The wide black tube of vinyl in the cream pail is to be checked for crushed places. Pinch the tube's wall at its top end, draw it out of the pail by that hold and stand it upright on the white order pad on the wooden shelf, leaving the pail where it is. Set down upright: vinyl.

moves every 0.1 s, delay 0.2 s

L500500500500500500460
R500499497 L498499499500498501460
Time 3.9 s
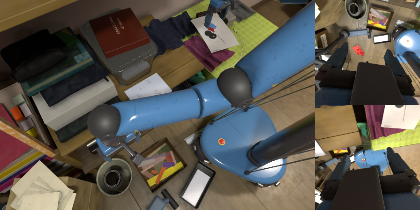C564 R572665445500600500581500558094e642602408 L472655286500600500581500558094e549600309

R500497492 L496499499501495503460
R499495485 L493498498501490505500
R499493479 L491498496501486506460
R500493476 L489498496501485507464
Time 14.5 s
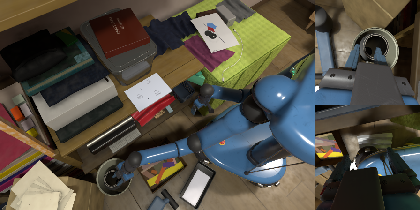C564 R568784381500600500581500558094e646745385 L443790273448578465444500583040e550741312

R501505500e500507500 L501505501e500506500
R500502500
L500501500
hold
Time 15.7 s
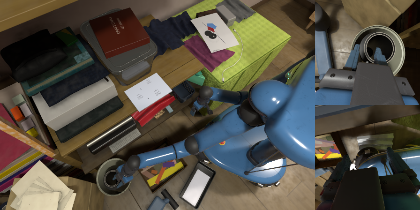C564 R568788382500600500581500558094e646749385 L440798270449579466444500583040e548743311

L492517494
L495512496
L497506498
L499501500
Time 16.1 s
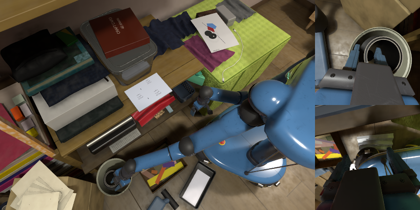C564 R568788382500600500581500558094e646749385 L436807267449579465444500583040e540737308

hold
L500500500500500500460
L500500500
hold
hold
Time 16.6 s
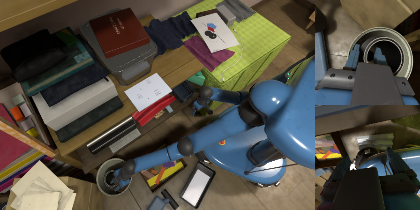C564 R568788382500600500581500558094e646749385 L435808266449579465444500583040e538735307

hold
hold
hold
hold
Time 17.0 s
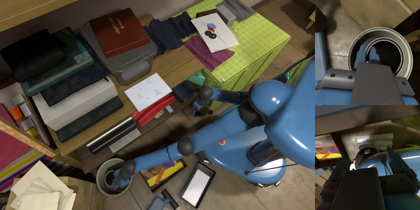C564 R568788382500600500581500558094e646749385 L435808266449579465444500583014e538735307

L501499500
L500493500
L500484500
L498468500
L497455499
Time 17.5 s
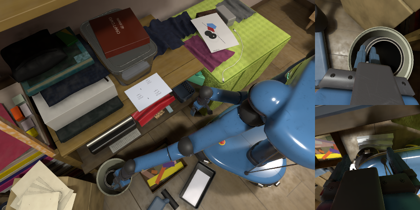C564 R568788381500600500581500558094e646749385 L436807267450580466444501583014e538736307

L498445499500500503500
L498443499
L498442499
L498442498
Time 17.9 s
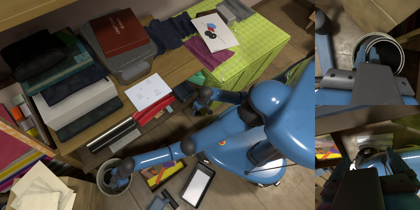C564 R568788381500600500581500558094e646749385 L436789266452581466444501583014e542738308

L499442497
L500442496
L500443496
L500443496
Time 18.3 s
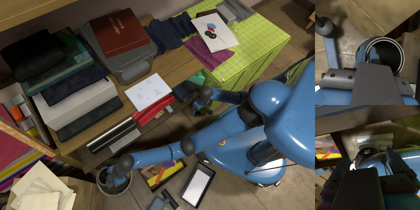C564 R568788381500600500581500558094e646749385 L436766266451580466444501583014e540737308

L501446496
L501452496
L501463497
L500474498
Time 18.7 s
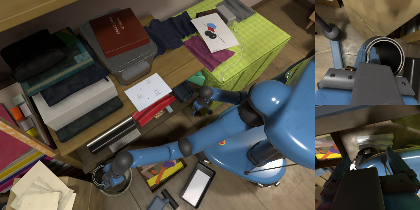C564 R568788381500600500581500558094e646749385 L437743264451580466444501583014e535731305

L500485499
L500492500
hold
hold
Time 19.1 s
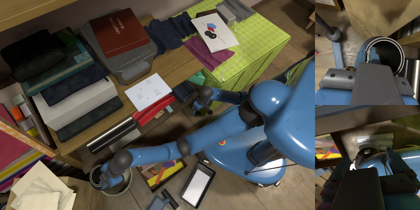C564 R568788381500600500581500558094e646749385 L437737263450579465444501583014e533730304

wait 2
L501494501502500502500
hold
L501494500
hold
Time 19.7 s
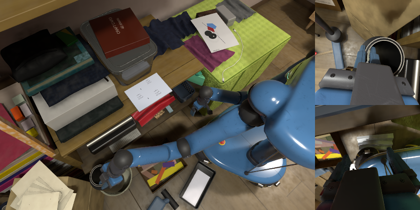C564 R568788381500600500581500558094e646749385 L437737263449579466444499583014e533730304

L501496501
hold
R501499500
R501496500 L501493501
R500493500e500494500 L501489501e499493500
